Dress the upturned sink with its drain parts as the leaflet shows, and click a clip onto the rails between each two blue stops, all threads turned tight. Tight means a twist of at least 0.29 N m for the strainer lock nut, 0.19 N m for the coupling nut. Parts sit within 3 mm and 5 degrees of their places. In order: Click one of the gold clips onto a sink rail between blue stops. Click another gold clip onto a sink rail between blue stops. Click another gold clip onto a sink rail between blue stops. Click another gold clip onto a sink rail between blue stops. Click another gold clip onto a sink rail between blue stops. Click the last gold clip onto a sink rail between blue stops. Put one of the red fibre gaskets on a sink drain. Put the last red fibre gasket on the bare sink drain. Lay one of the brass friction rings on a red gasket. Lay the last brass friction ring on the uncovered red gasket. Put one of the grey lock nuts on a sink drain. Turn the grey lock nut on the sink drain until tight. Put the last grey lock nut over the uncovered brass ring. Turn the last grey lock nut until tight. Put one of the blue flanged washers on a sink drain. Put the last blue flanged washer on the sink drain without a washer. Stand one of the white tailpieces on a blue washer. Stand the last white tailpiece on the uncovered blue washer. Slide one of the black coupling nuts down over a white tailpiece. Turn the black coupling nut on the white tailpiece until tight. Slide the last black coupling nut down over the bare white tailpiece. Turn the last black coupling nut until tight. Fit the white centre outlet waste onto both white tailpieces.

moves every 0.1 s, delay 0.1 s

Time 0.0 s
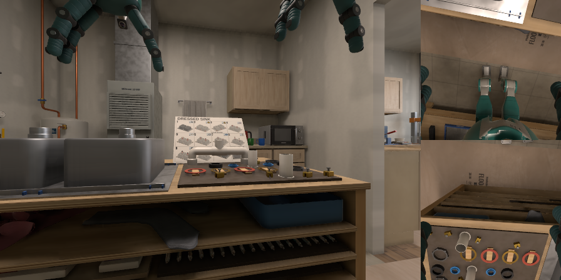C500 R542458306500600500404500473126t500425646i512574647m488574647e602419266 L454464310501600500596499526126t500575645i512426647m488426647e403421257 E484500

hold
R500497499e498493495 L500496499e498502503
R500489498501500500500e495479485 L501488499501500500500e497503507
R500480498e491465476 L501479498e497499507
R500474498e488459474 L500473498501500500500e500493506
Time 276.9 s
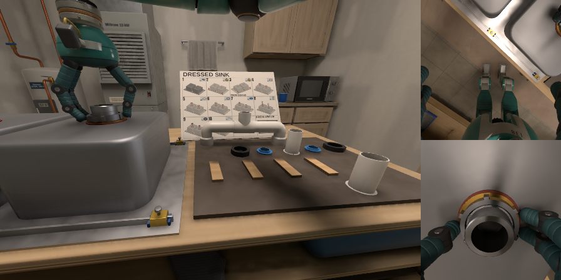C520 R441511326500600500408500461063t500458645i512539646m488539647e515458329 L419461275501600500570499571126t500575645i512426647m488426647e403432208 E454520

Rt500497500i500504500
R500500500500491500500
R500501500500469500500
R500501500500450500500
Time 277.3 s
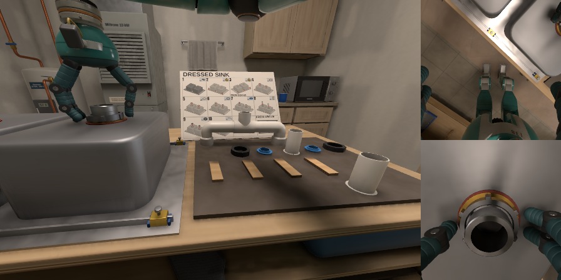C520 R441511326500600500413500450072t500454645i512543647m488544647e515458329 L419461275501600500570499571126t500575645i512426647m488426647e403432208 E454520

R500500500500443501500
R500500500500442501500
R500500501501442500500
R500500500501442500500
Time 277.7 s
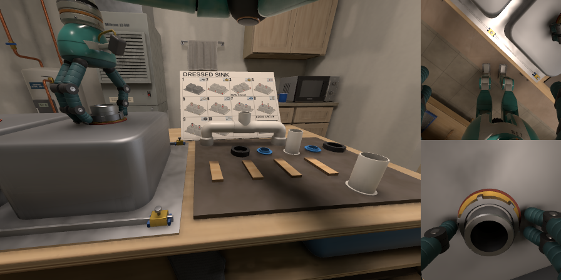C520 R441512326500600500481500402072t500454645i512544646m488544647e515459329 L419461275501600500570499571126t500575645i512426647m488426647e403432208 E454520

R500500500501442501500
R500500500500442501500
R500500500500443500500
R500500500501442500500
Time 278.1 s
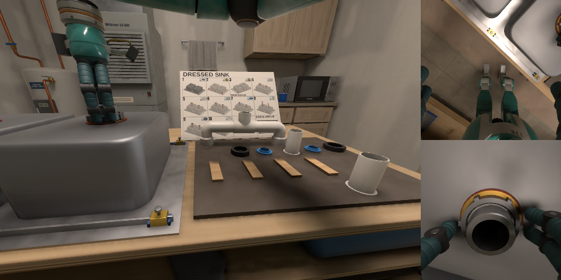C520 R441511326500600500563500422072t500454645i512544646m488544647e515460329 L419461275501600500570499571126t500575645i512426647m488426647e403432208 E454520

R500500500501442501500
R500500500501442501500
R500500500501442500500
R500500500500442500500
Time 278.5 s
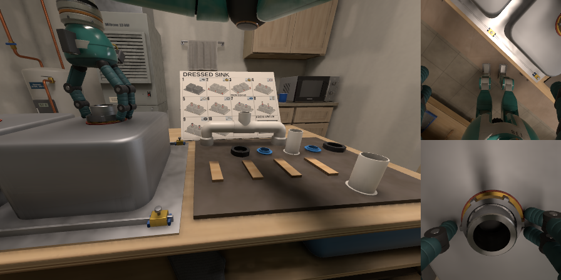C520 R441512326500600500600500499072t500454645i512544646m488544647e515461329 L419461275501600500570499571126t500575645i512426647m488426647e403432208 E454520

R500500500500442500500
R500500500501442501500
R500500500501442501500
R500500500500442500500
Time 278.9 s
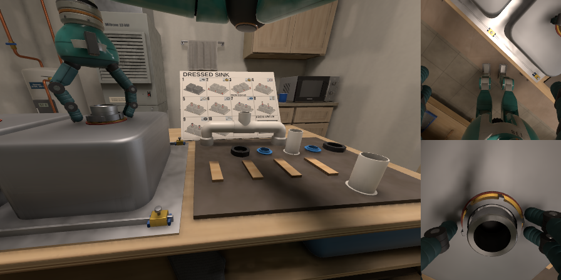C520 R441511326500600500564500577072t500454645i512544646m488544647e515462329 L419461275501600500570499571126t500575645i512426647m488426647e403432208 E454520

R500500500500442500500
R500500500501442501500
R500500500501442501500
R500500500501443500500t500505500i500495500m500495500
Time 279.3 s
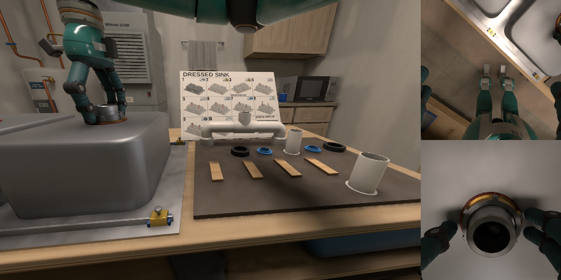C520 R441511326500600500482500598072t500454645i512544646m488544647e515463329 L419461275501600500570499571126t500575645i512426647m488426647e403432208 E454520

R500500500501443500500
R500500500500451500500t500505500i500495500
R500500500500473500500t500505500i500495500m500495500
Rt500505500i500495500m500495500
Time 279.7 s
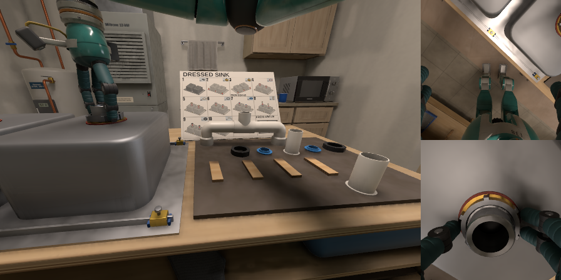C520 R441511326500600500419500559063t500459645i512539647m488540647e515463329 L419461275501600500570499571126t500575645i512426647m488426647e403432208 E454520

Rt500505500i500495500m500495500
Rt500499500i500501500m500495500
R500500500500509500500t500505499i500497499m500497499
R500500500499531500500t500513498i500491499m500491499
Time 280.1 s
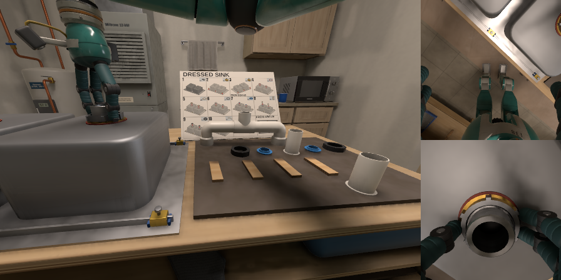C520 R440511326500600500419500559059t500460646i512538647m488536647e515463329 L419461275501600500570499571126t500575645i512426647m488426647e403432208 E454520

R501500500499550500500t500521496i500485498m500486497
R500500500499557499500t500522495i500484497m500483496
R500500500500557499500t500522495i500483497m500481496
R500500500500557499500e501495500
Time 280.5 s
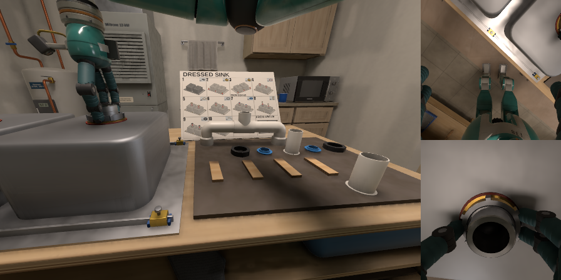C520 R440512326500600500479500598056t500463645i512536646m488536646e515463329 L419461275501600500570499571126t500575645i512426647m488426647e403432208 E454520

R501500499499557500500
R500500499499558500500
R500500499499558500500
R500500499499557500500
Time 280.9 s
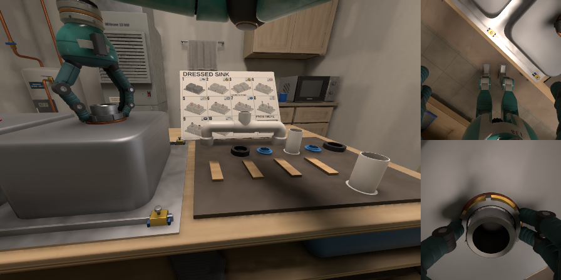C520 R441511327500600500561500579055t500463645i512536646m488536646e515461329 L419461275501600500570499571126t500575645i512426647m488426647e403431208 E454520

R500500498499557500500
R500500498499557500500
R500500498499557500500
R499500498499558500500
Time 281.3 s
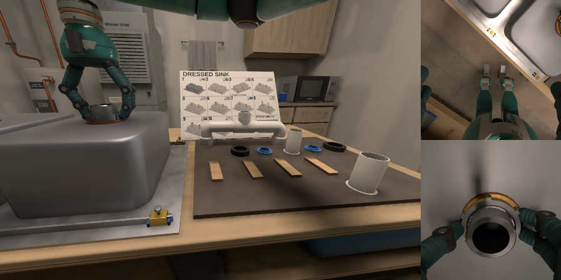C520 R441511327500600501600500505055t500463645i512536646m488536646e515461329 L419461275501600500570499571126t500575645i512426647m488426647e403431208 E454520

R499500498499553500500
R499500498499540500500
R499500498499531500500
R499500498500527500500
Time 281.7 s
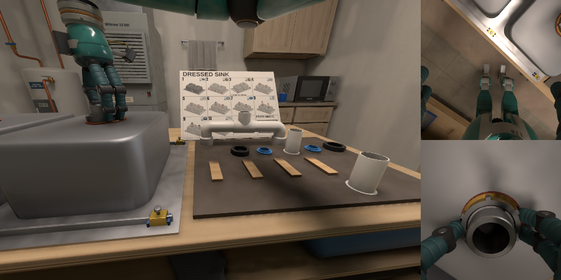C520 R441511327501600500579500439055t500463645i512535646m488536646e515461329 L419461275501600500570499571126t500575645i512426647m488426647e403431208 E454520

R498500498500526500500
R498500498499527500500
R498500498499527501500
R498500498500526501500
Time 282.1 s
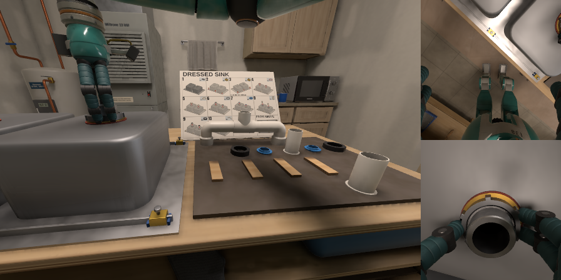C520 R441511327501600500548500412055t500463645i512535646m488536646e515460329 L419461275501600500570499571126t500575645i512426647m488426647e403431208 E454520

R498500499500526500500
R498500499499526500500
R498500499499527500500
R498500499500527500500
